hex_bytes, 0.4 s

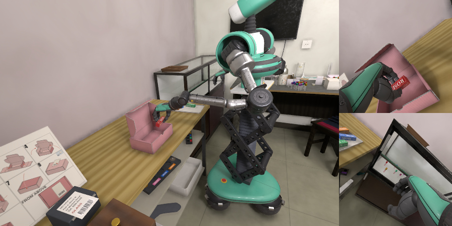R 406 450 1531, -8 100 5, -84 -10 53, 40, tips 15 19 124, 21 74 125, 4 74 125, -13 74 122, -27 77 109. L -93 430 872, -29 94 16, 83 33 -45, 18, tips 15 -28 124, 21 -62 125, 4 -61 125, -13 -59 121, -28 -58 109. Base. Camera 563, -4 41 91, 99 10 0

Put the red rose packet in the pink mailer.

80080080080080080095C8008008008008008008008008008008008008008008007FB67EA9580181D846F76800800800800800800800800800800800800800800800800800800
